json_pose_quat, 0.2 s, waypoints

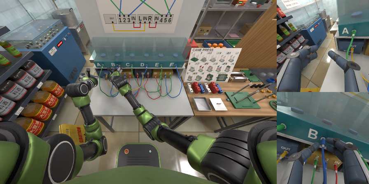R 711 180 988, 99 0 -14, 6 -91 42, 16, tips 0 -17 146, 12 17 147, -12 16 146. L 579 364 1027, 77 54 -34, 40 -83 -40, 27, tips 0 22 146, 12 -21 147, -12 -21 147. Base. Head 0 55. Camera 106 1 1503, 57 0 -82, 0 -100 0
{"right": {"position": [0.711, 0.180, 0.988], "rotation": [0.143, 0.737, 0.162, 0.640], "gripper": 0.016, "thumb": [0.000, -0.017, 0.146], "index": [0.012, 0.017, 0.147], "middle": [-0.012, 0.016, 0.146]}, "left": {"position": [0.579, 0.364, 1.027], "rotation": [0.287, -0.815, -0.068, -0.498], "gripper": 0.027, "thumb": [0.000, 0.022, 0.146], "index": [0.012, -0.021, 0.147], "middle": [-0.012, -0.021, 0.147]}, "base": [0.000, 0.000, 0.000], "head": [-0.002, 0.958]}

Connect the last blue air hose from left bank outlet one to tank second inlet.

{"right": {"gripper": 0.006, "thumb": [0.000, -0.006, 0.144], "index": [0.012, 0.020, 0.147], "middle": [-0.012, 0.006, 0.145]}, "left": {"position": [0.580, 0.364, 1.027], "gripper": 0.026, "thumb": [0.000, 0.022, 0.145]}}
